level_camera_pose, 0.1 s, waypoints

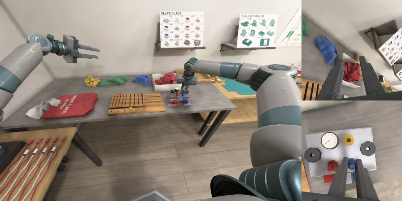R 265 489 664, 7 97 25, 96 0 -28, 16. L -354 199 693, 52 35 78, 44 -89 11, 34. Base. Head -18 41. Camera 615, 0 66 75, 100 0 0
R566622416507597525596500472016 L411550423552535578544411511034 B500500500 E500500

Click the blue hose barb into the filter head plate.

R567625416507597525596500472008 L411550423552536577545411511034 B499500501 E502500
